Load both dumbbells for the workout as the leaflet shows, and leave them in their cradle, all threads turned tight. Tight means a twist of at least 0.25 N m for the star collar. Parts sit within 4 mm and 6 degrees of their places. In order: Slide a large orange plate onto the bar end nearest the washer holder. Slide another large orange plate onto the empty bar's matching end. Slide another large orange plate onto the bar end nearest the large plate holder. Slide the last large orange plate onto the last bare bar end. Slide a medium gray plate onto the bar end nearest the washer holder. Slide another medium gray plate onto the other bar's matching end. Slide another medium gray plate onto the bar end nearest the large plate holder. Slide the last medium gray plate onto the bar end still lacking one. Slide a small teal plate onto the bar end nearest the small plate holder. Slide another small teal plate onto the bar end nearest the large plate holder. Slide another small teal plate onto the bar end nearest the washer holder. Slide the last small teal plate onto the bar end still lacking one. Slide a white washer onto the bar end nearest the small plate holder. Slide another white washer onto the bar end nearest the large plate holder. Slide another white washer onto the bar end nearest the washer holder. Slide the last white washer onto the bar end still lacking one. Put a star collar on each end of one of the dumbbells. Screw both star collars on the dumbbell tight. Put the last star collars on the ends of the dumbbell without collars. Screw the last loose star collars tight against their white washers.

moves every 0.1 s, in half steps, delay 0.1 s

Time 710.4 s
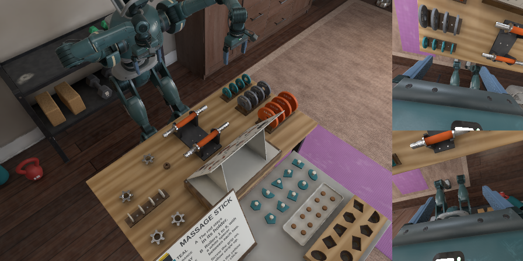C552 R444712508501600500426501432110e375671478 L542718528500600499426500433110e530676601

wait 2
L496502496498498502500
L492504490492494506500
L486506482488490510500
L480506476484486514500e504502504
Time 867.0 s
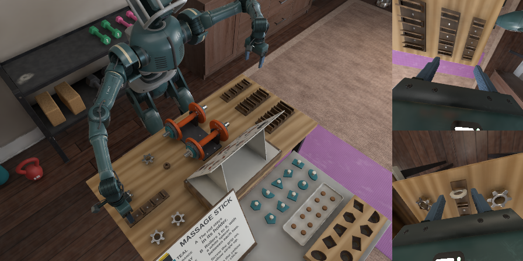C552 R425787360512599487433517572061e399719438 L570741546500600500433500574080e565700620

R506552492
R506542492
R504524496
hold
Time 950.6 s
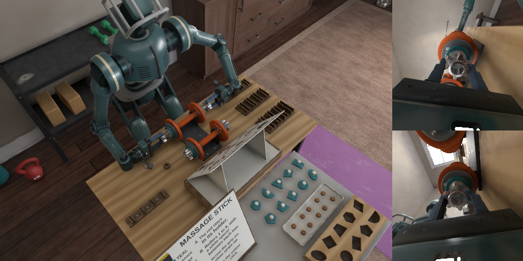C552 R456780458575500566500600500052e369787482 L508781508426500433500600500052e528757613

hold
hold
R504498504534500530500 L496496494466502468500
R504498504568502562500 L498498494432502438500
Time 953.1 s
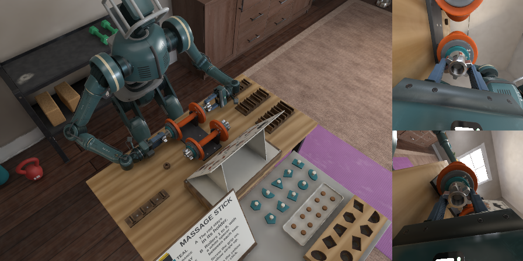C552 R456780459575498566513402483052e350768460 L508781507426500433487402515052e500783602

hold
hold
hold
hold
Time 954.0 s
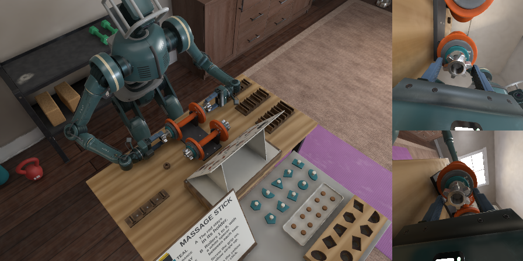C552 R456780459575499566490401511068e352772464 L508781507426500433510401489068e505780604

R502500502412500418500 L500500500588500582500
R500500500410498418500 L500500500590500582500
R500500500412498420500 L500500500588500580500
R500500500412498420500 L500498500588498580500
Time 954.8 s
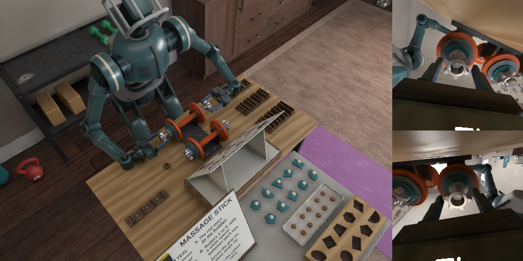C552 R456780459575499566436526573068e361782476 L508781507426500433565526428068e518769611

R500498500410498418500 L500500500590500580500
R500500500412498420500 L500500500588500580500
R500500500432500438500 L500500500568500562500
R500500500466500470500 L502500500534500530500
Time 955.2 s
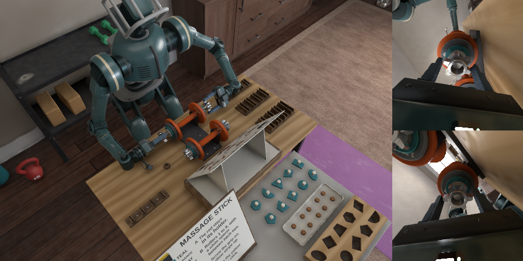C552 R456780459575500566479595524068e368786482 L508781507426500433521595476068e526761612

R500500500490500492460 L500500500510500508460
R500500500500500500460 L500500500500500502460
R500500500502500500460 L500500500498500500460
R500500500500500500460 L500500500500500498460
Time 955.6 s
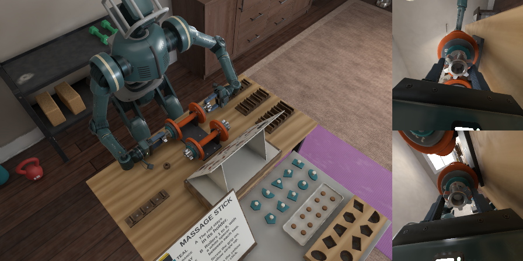C552 R456780459575500566487598516054e368787482 L508781507426500433513598485056e526760612

R500500500500500500490 L500500500500500500490
R500500500500500500490 L500500500500500500490
R500500500520500518490 L500500500480500482490
R502500500554500550500 L500500500444500450500
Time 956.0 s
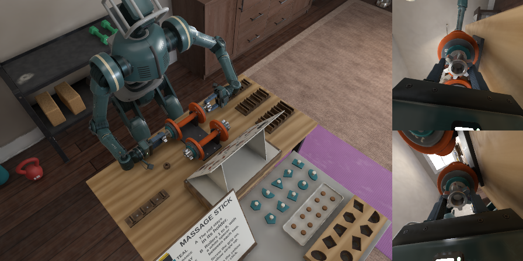C552 R456780459575499566485597517052e368786481 L508781507426500433515597483055e526761612

R502500502580500574500 L500500500420500426500
R502500502590502582500e476486480 L500500500412500418500
R502500502590502582500 L500502498410500418500
R502500502590502582500 L500502498410500418500e468532492
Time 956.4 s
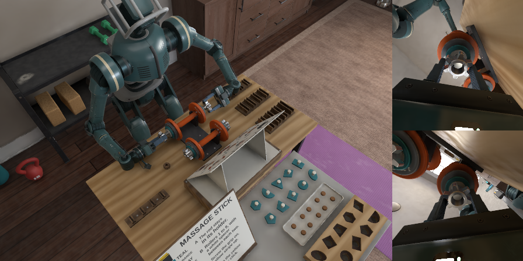C552 R456780459575499566444552564052e362783477 L508780507425500433557553437055e519768611

R502500500588502582500 L500502498412498420500
R502500500588502582500 L502502498410498420500
R502500500588502582500 L502502496412500420500
R502498500588502582500 L502502496412498418500
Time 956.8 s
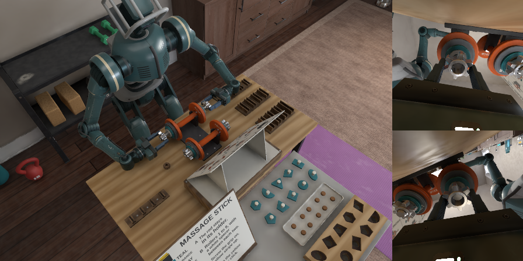C552 R456780459575499567437466570052e357778471 L507780507425500434563466430055e511775609

R502498500586502582500 L502502496412498420500
R502498500588502582500 L504500496410500418500
R502498500586502582500 L504498496410500420500
R502498500588500582500 L502498498410500418490
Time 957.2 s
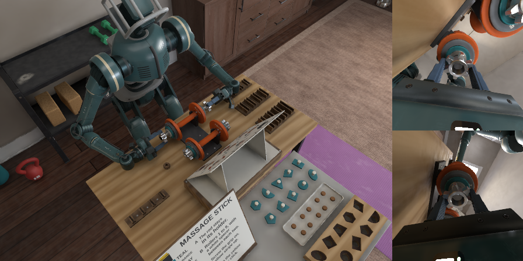C552 R456780459575499566471410531052e353774465 L508781507426500433529410468053e506779605

R502498500568500564500e488476476 L502498498430498436490
R500498500532500534500 L502498498464500468490
R500498500506500510516 L502498498490500492515
hold
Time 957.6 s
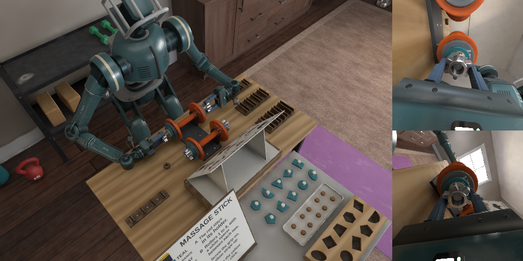C552 R457780460575498566512402484052e351769461 L507781506425500433486402515053e501783602

hold
hold
R500502500480500482500 L500500500520500518500
R500502500446500450500 L500500500556500550500
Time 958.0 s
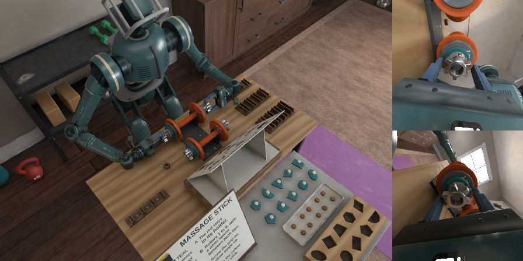C552 R457780460575500566512402486068e351769461 L508781506426500433488402514068e501783602

R500502500420498428500 L500500500580500572500
R500500500412498422500 L500498500588500580500
R500500500412500420500 L500500500588500582500
R500500500412500418500 L500500500588498582500
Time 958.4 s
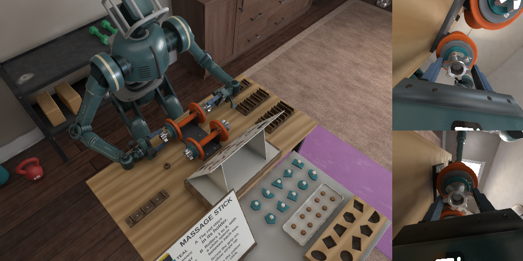C552 R457780459575500566463417542068e354775468 L508780506425500433537417458068e508778606

R502502500410498418500 L500500500590498582500e538466524
R502502500410498420500 L500500500590500582500
R500500500412500420500 L500500500588500580500
R500500502412500418500e530526534 L500500500588500580500
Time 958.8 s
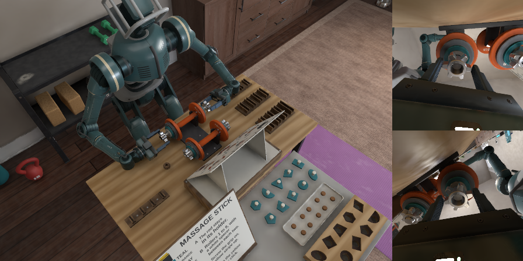C552 R457780459575500566434492575068e360781474 L508781506426500433567493426068e516771610

R500500502412498418500 L500500502588500582500
R500500500410498420500 L500502500588500582500
R500500498410498420500 L500500500588500580500
R500498500410498418500 L500500500590500580500
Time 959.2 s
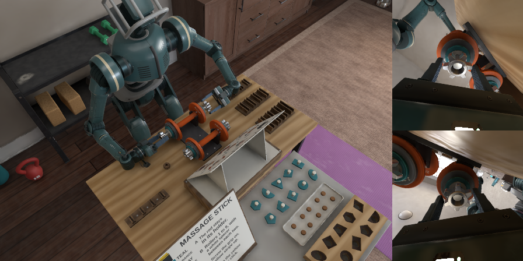C552 R457780460575500566450565557068e364785479 L508781506426500433550565443068e521766611

R500500500432500438500 L500500500570500562500
R500500500466500470500 L500500500534498532500
R500500500490500492460 L500500502508500508460
R500500500500500500460 L500500502502500500460
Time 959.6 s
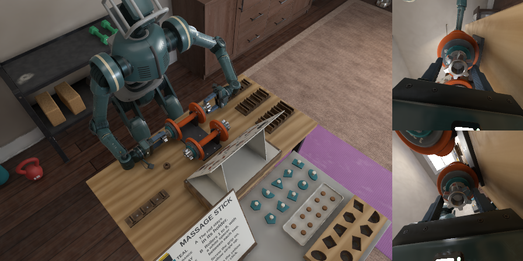C552 R457780459575500566486598516068e368787482 L508781506426500433514598484068e526761612

R500500500502500500460 L500500500500500500460
R500500500500500500460 L500500500500500500460
R502500500500500500490 L500500498500500500490
R502500500500500500490 L502498498498500500490
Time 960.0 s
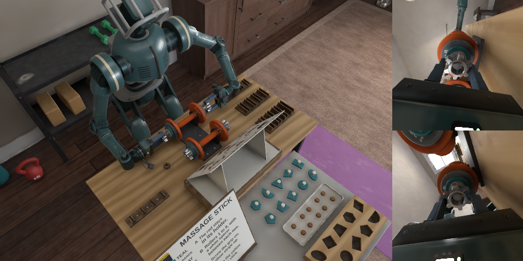C552 R457780460575500566487598516052e368787482 L508781507426500433514598485053e526760612

R502500500520500518490 L500498498480500482490
R502500500556500550500e488494490 L500498498444500450490
R502500500580500574500 L500498496418500426500
R502500500588502580500 L500498496410500418500
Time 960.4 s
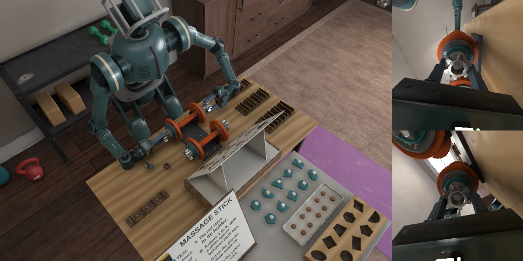C552 R457780460575499566465585540052e366785480 L507781506425500433535585461052e523764612

R502500500590502582500 L500498496408500418500
R502500500588502582500 L500498496410500418500
R502500500590502584500 L500498496410500418500
R502500500588502582500 L500498496410500418500
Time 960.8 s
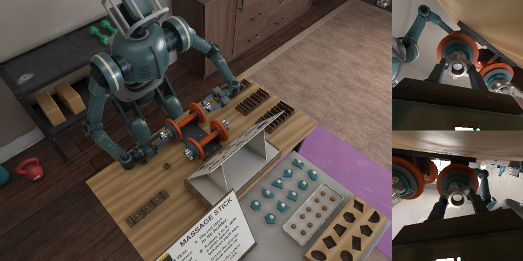C552 R457780460575499566434511574052e360781474 L507781506425500433566511426052e515772610

R502500500588502582500e478478474 L500498496408500418500
R502500500588502584500 L500498496408500416500
R502500500588502584500 L500498496410500418500
R502498500588502584500 L500498496410500418500
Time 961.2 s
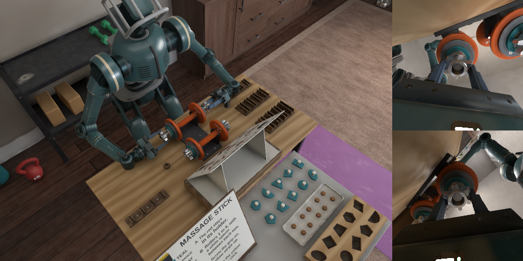C552 R457780460575499566453429552052e355776468 L507781506426500433547429448052e507778606

R502498500586502582500 L500498496410500418500
R502498500586500582500 L500498496410500418500
R502498500566500566500 L502498496430500436500
R500498500532500534500 L502498498464500466500
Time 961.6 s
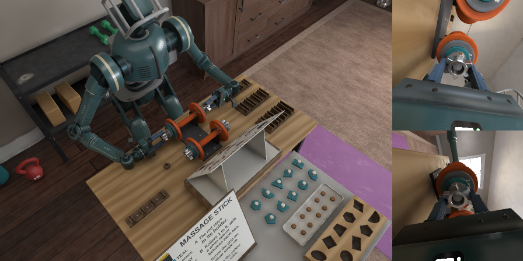C552 R457780460575498566505400492052e351770461 L507781506425500433495400507052e501783601

hold
L502498498
R500500500498500502500
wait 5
R500500500498500502516 L502498498500498500516
hold
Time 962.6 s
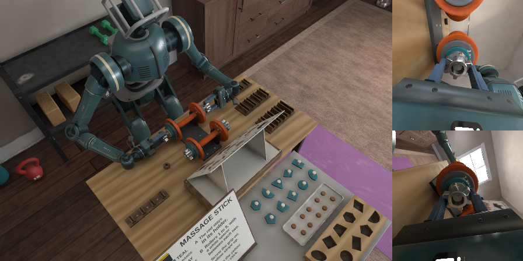C552 R457780460575498566512402483052e351769461 L507781506425500433487402516052e500783601

R500500500
hold
R500500500488500492500 L500500500512500508500
R500500500456498460500 L500500500544500540500
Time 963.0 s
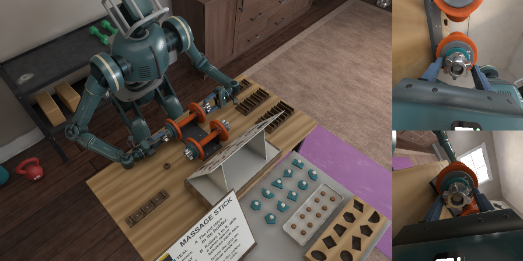C552 R457780460575499566513402484068e351769460 L507781506426499433486402516068e500783601

R500502500426498432500 L500500500574500568500e532478522
R500502500414500422500 L500500500586500580500
R500500500412500420500e522536540 L500500500588500582500
R500500502410498418500 L500500500590500582500
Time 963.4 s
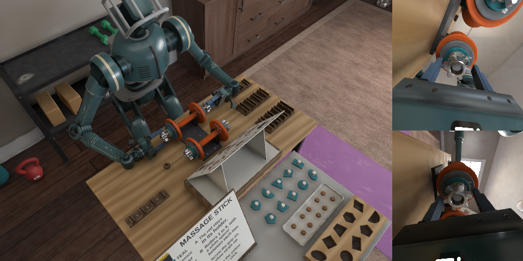C552 R457780460575500566467413537068e355776468 L507781506426500433534414463068e507778606

R502500500410498418500 L500500500590500582500
R502500500410500418500 L500500500588500582500
R500500500412500418500 L500500500588500582500
R500500502410498420500 L500500500590500582500
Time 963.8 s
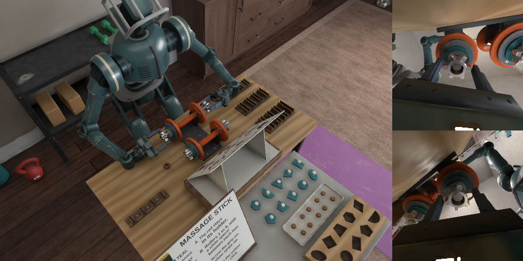C552 R457780460575499566435485574068e360782475 L507781506426500433566485427068e515772609

R500500500410498420500 L500500502590500582500
R500498500412498420500 L500500502588500580500
R500500500412498418500 L500500500588500580500
R502500500410498418500e532516526 L500500500588500580500
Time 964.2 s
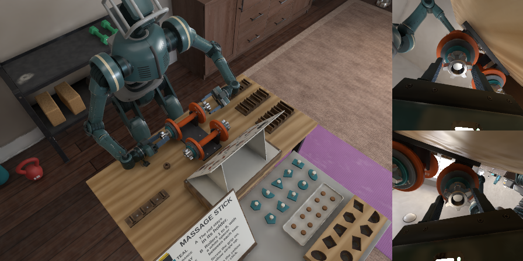C552 R457780460575500566447560560068e364784479 L507781506426500433553560441068e520767611

R502500500422500428500 L500500500578500570500
R500500500454500458500 L502500500546500542500
R498500500486500488460 L500500500514500514460
R500500500498500500460 L500500500502500502460
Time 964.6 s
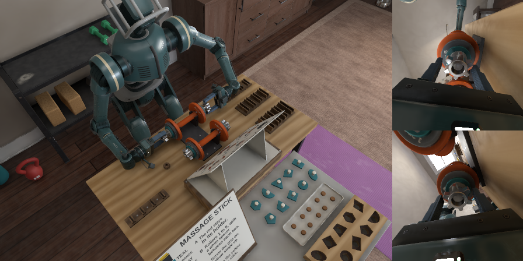C552 R457780460575499566486598517068e369787483 L507781506426500433514598484068e526761612

R500500500500500502460 L500500500500500498460
R500500500500500500460 L500500500500500498460
R500500498500500500490 L500500500500498500490
R500500500500500500490 L502498498500498500490
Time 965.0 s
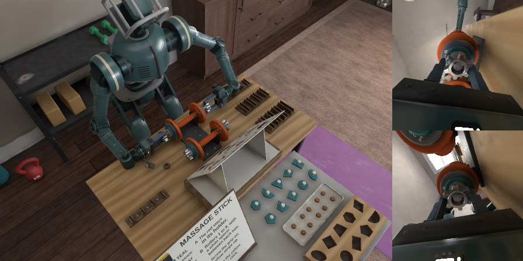C552 R457780460575500566487598516053e369787483 L507781506425500433514598485053e526761612

R500500500512500510490 L502498498488500490490
R502500500544500540500 L502498498454500460490
R502500500574500568500 L502498498424500432500
R502500500586502578500 L500498498412500420500
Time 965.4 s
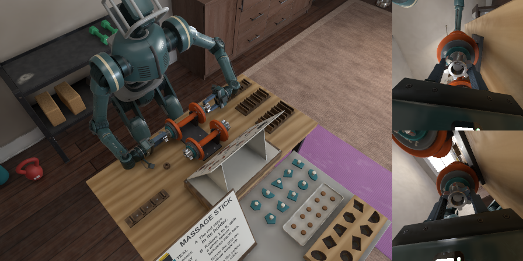C552 R457780460575500566469588536052e366786480 L507781506425500433532588465052e523764611

R502500500590502582500 L500498498408500418500
R502500500590502582500e476486478 L500498498410500418500
R502500500588502582500 L500498498410500418500
R502500500588502582500 L500498498410500418500
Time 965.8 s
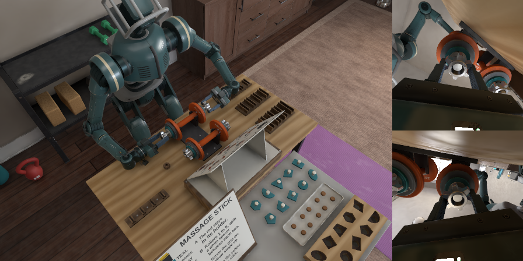C552 R457780460575499567434517574052e361782475 L507781506425500433566518427052e515772610

R502500500588502582500 L502498498410500418500e468528484
R502500500588502582500 L502498498410500418500
R502500500588502584500 L502498496410500418500
R502500500588502584500 L502498498410500418500
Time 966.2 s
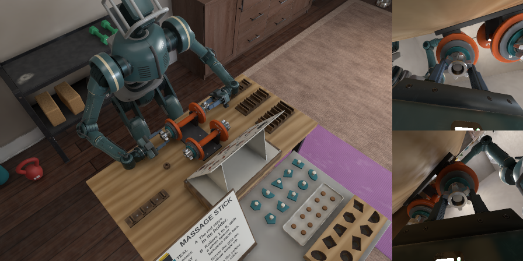C552 R458780461575498567449434555052e356777469 L506781506426500433550434444052e507778606

R502500500586502584500 L502498498410500418500
R502498500586500584500 L502498498410500416500
R500498500576500574500e484472470 L502498498422500428500
R500500500542500544500 L502498498454500458500
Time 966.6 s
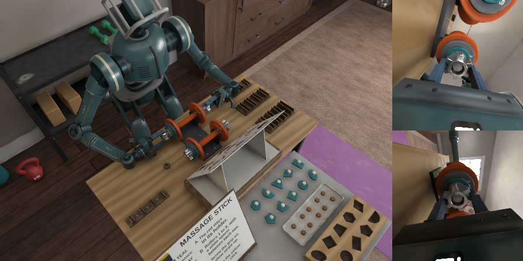C552 R458780461575498566501400495052e352771462 L506781505425500433498400503052e501783601

R500500500512500516516 L502498498486498486516
hold
hold
R500502500
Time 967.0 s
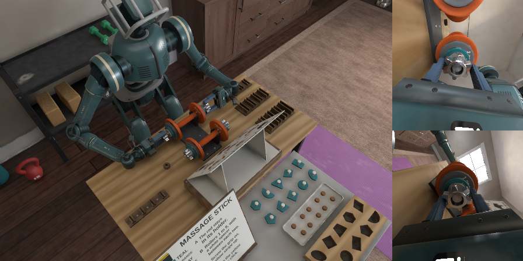C552 R458780461575499566513402483066e351770461 L507781505426500433486402515068e500783601

R500500500488500490500 L500500500510500510500
R500500500454500460500 L500500500544500540500
R500500500424498432500 L500500500574502568500
R500500500412498420500 L500500500586500578500
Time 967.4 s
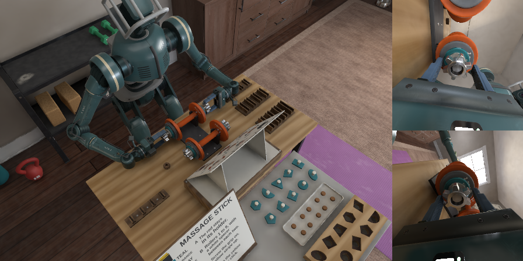C552 R458780461575499566501400498068e352771463 L506781505426500433499400501068e501783602

R500502500412500420500 L500500500588500580500
R500502502410500418500 L500500502590500582500
R500500502410498418500 L500500500590500584500
R500500500412498420500 L500500500588500582500
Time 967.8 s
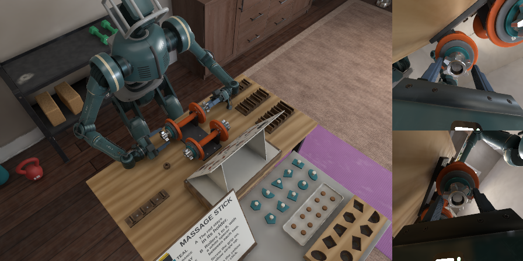C552 R458780461575500566445444562068e357779472 L507781505426500433555444438068e510776607

R500500500412498420500e530526532 L500500500590500582500e540464518
R500500500412498420500 L500500500590500580500
R502500500410498418500 L500500500590498582500
R502500500410498418500 L500500500588498582500
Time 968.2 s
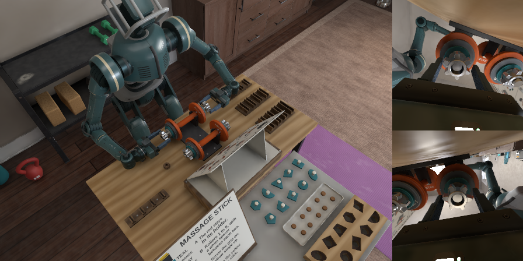C552 R458780461575500566435518574068e362783477 L506781505425500433565519427068e517771610

R500498500410500418500 L500500500588500582500
R500500500410500418500 L502500500590500580500
R500500500422498428500 L502500502580500570500
R500500500456498460500 L500500502544500540500
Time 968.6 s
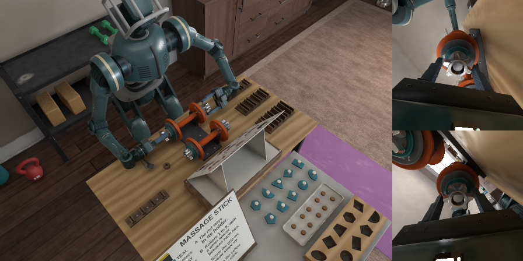C552 R458780461575499566476593528068e369787482 L507781505426500433525593473068e525762612

R500500500484500488460 L500500500514500514460
R500500500498500498460 L500500500502500502460
R500500500502500500460 L500500500500500500460
R500500500502500500460 L500500500500500500460
